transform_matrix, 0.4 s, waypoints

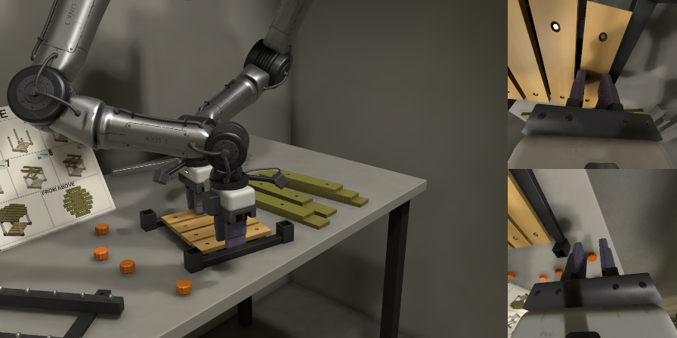R 309 -176 837, 0 0 -100, 100 6 0, 24. L 37 -115 783, 0 0 -100, -100 -5 0, 24. Base. Camera 1157 -610 1317, -81 47 -35, 50 87 -1
right matrix: -0.055 0.998 0.004 0.309 0.998 0.055 0.002 -0.176 0.002 0.004 -1.000 0.837; gripper: 0.024
left matrix: 0.052 -0.999 0.001 0.037 -0.999 -0.052 0.001 -0.115 -0.001 -0.001 -1.000 0.783; gripper: 0.024
base: 0.000 0.000 0.000

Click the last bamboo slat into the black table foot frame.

right matrix: -0.055 0.998 0.004 0.309 0.998 0.055 0.002 -0.176 0.002 0.005 -1.000 0.837
left matrix: 0.053 -0.999 0.000 0.037 -0.999 -0.053 0.000 -0.116 0.000 0.000 -1.000 0.767
